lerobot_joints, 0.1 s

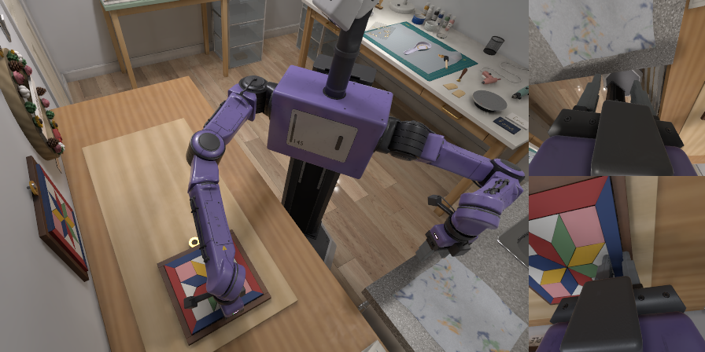R joints 92 9 71 51 77 91 51, 631 -76 41, 0 0 -100, 62 78 0, 22. L joints 139 104 61 133 -28 -144 121, 330 390 187, 0 0 -100, 53 -85 0, 55. Torso joints 752. Base. Camera 863 53 934, -61 -18 -77, -36 93 7
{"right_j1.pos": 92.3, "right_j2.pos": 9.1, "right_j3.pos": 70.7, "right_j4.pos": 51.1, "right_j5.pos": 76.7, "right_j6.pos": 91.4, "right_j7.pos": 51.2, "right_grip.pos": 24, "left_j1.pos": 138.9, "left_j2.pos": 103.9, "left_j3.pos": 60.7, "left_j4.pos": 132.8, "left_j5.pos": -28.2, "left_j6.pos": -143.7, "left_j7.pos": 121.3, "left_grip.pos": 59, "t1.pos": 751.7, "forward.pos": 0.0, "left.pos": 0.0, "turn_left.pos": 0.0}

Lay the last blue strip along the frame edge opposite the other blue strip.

{"right_j1.pos": 92.2, "right_j2.pos": 9.0, "right_j3.pos": 70.7, "right_j4.pos": 50.9, "right_j5.pos": 76.7, "right_j6.pos": 91.5, "right_j7.pos": 51.6, "right_grip.pos": 34, "left_j1.pos": 138.9, "left_j2.pos": 103.9, "left_j3.pos": 60.7, "left_j4.pos": 132.8, "left_j5.pos": -28.2, "left_j6.pos": -143.7, "left_j7.pos": 121.3, "left_grip.pos": 59, "t1.pos": 751.7, "forward.pos": -0.1, "left.pos": 0.0, "turn_left.pos": 0.0}
